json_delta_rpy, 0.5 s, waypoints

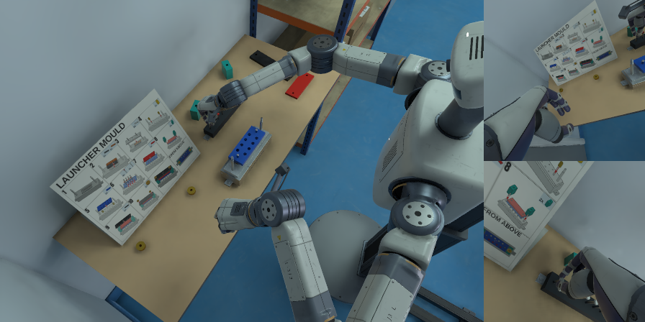R 718 -61 74, 0 0 -100, 98 -17 0, 0, tips 15 36 125, 16 56 126, 6 44 67, -10 41 60, -21 40 54. L 450 319 243, -1 0 -100, -100 -9 1, 23, tips 14 -28 125, 24 -65 125, 6 -66 126, -10 -40 66, -22 -39 60. Base. Camera 324 591 1045, 19 -48 -86, -93 -37 0

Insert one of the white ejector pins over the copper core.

{"right": {"position": {"x": -22.9, "y": 5.2, "z": 45.8}, "thumb": {"thumb_x": 0.5, "thumb_y": 8.3, "thumb_z": -2.2}, "index": {"index_x": 1.1, "index_y": -8.4, "index_z": -2.6}, "middle": {"middle_x": 0.0, "middle_y": 0.7, "middle_z": -1.3}, "ring": {"ring_x": 0.0, "ring_y": 0.8, "ring_z": -0.6}, "little": {"little_x": 0.4, "little_y": 0.1, "little_z": 0.1}}, "left": {"position": {"x": 0.2, "y": 0.2, "z": -0.1}, "thumb": {"thumb_x": 0.1, "thumb_y": 0.5, "thumb_z": -0.8}, "index": {"index_x": 0.0, "index_y": 0.1, "index_z": 0.0}, "middle": {"middle_x": 0.0, "middle_y": -0.4, "middle_z": -0.8}, "ring": {"ring_x": 0.0, "ring_y": 0.0, "ring_z": -0.2}, "little": {"little_x": 0.5, "little_y": -0.1, "little_z": -0.6}}, "base": {"forward": 0.1, "left": 0.0, "turn_left": 0.0}}
